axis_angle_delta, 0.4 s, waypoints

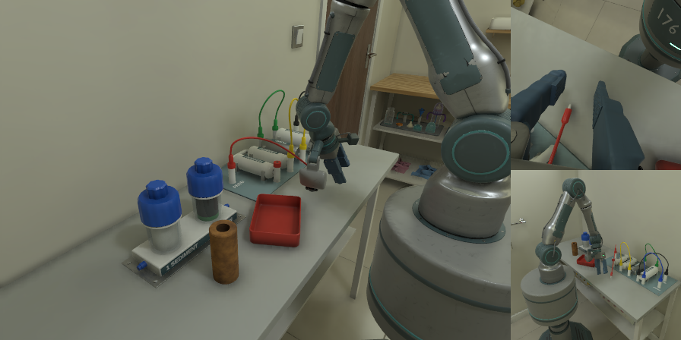R 354 9 51, -6 -48 -88, -53 76 -38, 48. Base. Camera -206 664 508, 75 -48 -46, -54 -84 0

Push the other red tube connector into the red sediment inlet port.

position: 6.1 -0.2 -1.0; rotation: 0.52 -0.27 0.81 12.9; gripper: 2.7
base: 0.0 0.0 0.0
